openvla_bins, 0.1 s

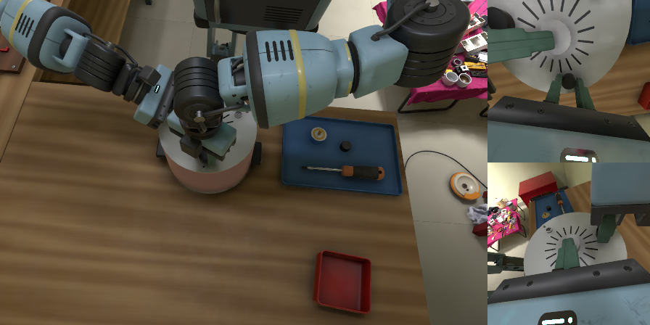R -88 -89 654, 81 40 43, -22 88 -41, 0. L -78 -16 635, -7 40 91, 86 49 -15, 25. Base. Camera 730, 7 -40 -92

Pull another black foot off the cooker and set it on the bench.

128 128 128 128 128 128 0 128 127 126 128 128 128 1 128 128 128
